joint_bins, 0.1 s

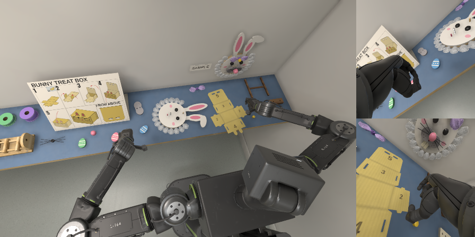R joints 100 74 -123 119 41 -53 77, 486 -333 76, 0 1 -100, 98 -20 0, 28, tips 13 12 90, 13 67 92, 5 37 62, -8 34 55, -18 33 50. L joints 107 100 -114 137 57 -59 45, 394 348 151, 0 0 -100, -100 0 0, 0, tips 14 -34 89, 16 -43 91, 6 -37 57, -8 -35 51, -18 -34 46. Torso joints 764. Base. Camera 99 236 1019, 38 -14 -91, -21 -98 7

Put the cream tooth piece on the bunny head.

127 138 129 121 135 136 113 87 128 128 128 128 128 128 128 128 128 128 128 128 128 128 128 128 128 128 128 128 128 128 0 128 128 128 128 128 128 128 128 128 128 128 128 128 128 128 128 128 128 128
